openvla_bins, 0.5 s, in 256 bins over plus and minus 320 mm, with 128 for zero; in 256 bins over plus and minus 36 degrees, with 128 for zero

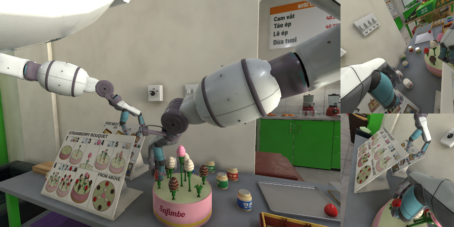R -44 216 606, 0 99 11, -41 -10 91, 23, tips 21 33 153, 34 77 154, 9 78 154. L -189 98 829, 2 100 9, -92 6 -40, 30, tips 21 -33 153, 34 -83 155, 9 -84 155. Base. Camera 417, -2 -100 -9

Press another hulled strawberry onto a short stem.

128 132 128 128 128 128 16 128 130 127 128 127 128 128 127 128 128 128 128 128 128 128 66 128 128 128 128 128 128 128 128 128 128 128 128
